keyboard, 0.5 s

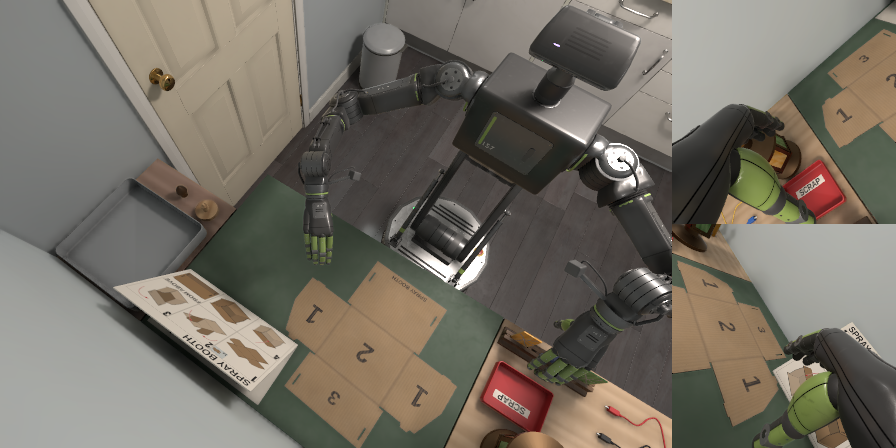R -8 977 370, -3 95 -32, 12 -31 -94, 96, tips 15 -10 124, 21 104 125, 4 104 125, -12 105 122, -28 103 103. L 471 829 88, 0 100 0, 63 0 78, 96, tips 15 10 124, 21 -104 125, 4 -104 125, -12 -105 122, -28 -103 103. Base. Camera 1177, 2 91 40, 100 -3 0

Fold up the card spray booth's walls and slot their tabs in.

R> a12 f28 s17 x43 thumb 0 16 0 index 0 -16 0 middle 0 -15 0 ring 0 -15 0 little 1 -11 3 L> a26 f58 s24 i1 e15 j5 x42 thumb 0 -15 0 index 0 17 0 middle 0 15 0 ring 0 15 0 little 0 11 3
